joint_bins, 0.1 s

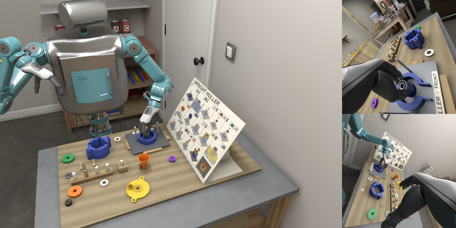R joints 63 34 -12 129 89 -115 12, 370 -179 359, 0 0 -100, 50 87 0, 96, tips 15 -12 123, 21 106 124, 4 106 125. L joints 9 37 -8 125 52 -80 -17, 399 226 82, -1 0 -100, -69 72 1, 25, tips 16 -25 125, 24 -65 125, 6 -65 126. Torso joints 324. Base. Camera 1422 11 881, -79 27 -55, 31 95 1

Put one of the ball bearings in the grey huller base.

128 128 128 128 128 128 128 255 128 128 128 128 128 128 128 128 128 128 128 127 128 127 128 128 26 128 128 128 128 128 128 128 128 128 128 128 128 128
